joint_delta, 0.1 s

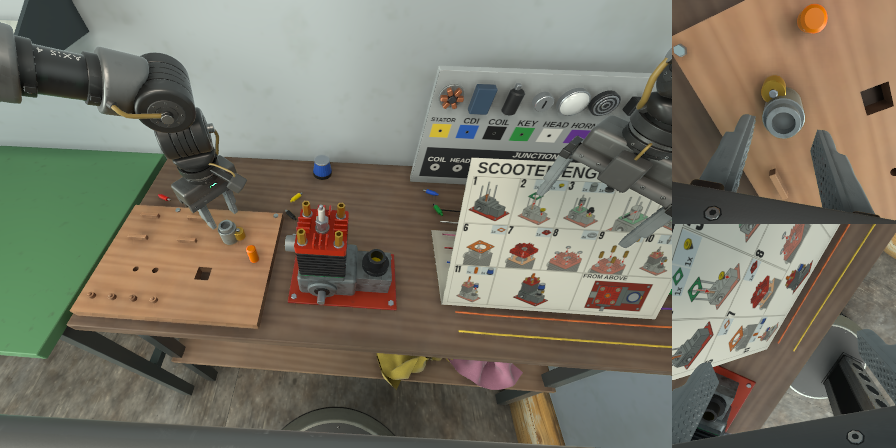R joints 140 46 -131 125 -70 25 -150, 429 -340 266, 0 0 -100, -76 -65 0, 110. L joints 108 29 -130 99 -58 11 -150, 538 270 88, 0 0 -100, -80 61 0, 46. Torso joints 743. Base. Camera 125 5 607, 61 3 -79, 5 -100 0

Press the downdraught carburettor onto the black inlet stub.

L482504503489502489544500
